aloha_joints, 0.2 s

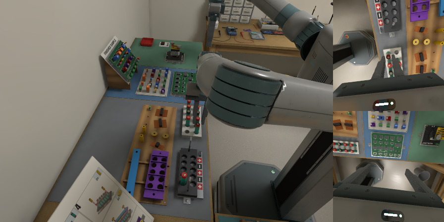R joints 114 59 -90 116 -70 103 -120, 493 -323 267, 0 0 -100, 0 -100 0, 128. L joints 109 25 -113 119 -82 69 3, 498 80 87, 0 0 -100, 100 7 0, 24. Torso joints 654. Base. Camera 539 695 669, 11 -74 -67, -98 -17 3
[1.905, 0.444, -1.973, 2.076, -1.424, 1.212, 0.047, 0.19, 1.983, 1.027, -1.565, 2.032, -1.215, 1.792, -2.095, 1.00, 0.654, 0.000, 0.000, 0.000]

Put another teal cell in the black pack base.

[1.882, 0.447, -1.983, 2.072, -1.443, 1.200, 0.035, 0.22, 1.983, 1.026, -1.565, 2.031, -1.215, 1.792, -2.095, 1.00, 0.654, 0.000, 0.000, 0.000]
